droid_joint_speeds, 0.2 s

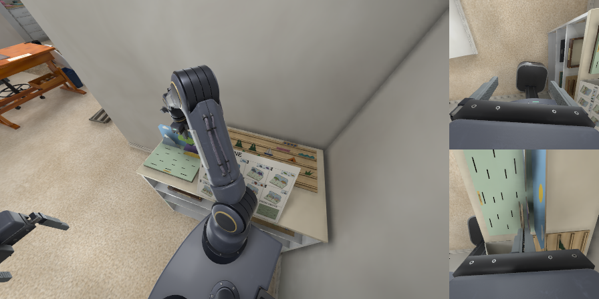R joints 0 32 -31 86 -4 56 144, 477 -419 1008, 0 -3 -100, 21 -98 3, 2. L joints -30 16 -12 96 -16 76 23, 420 150 1153, 0 0 -100, 0 -100 0, 110. Torso joints 582. Base. Head -58 52. Camera 13 -65 1589, 33 -52 -79, -85 -53 0

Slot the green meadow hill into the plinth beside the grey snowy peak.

[0.00, 0.64, 0.11, -0.65, 0.17, 0.11, 0.20, 1.00, 0.00, 0.00, 0.00, 0.00, 0.00, 0.00, 0.00, 0.00, 0.000, 0.000, 0.000, 0.00, 0.00, 0.00]
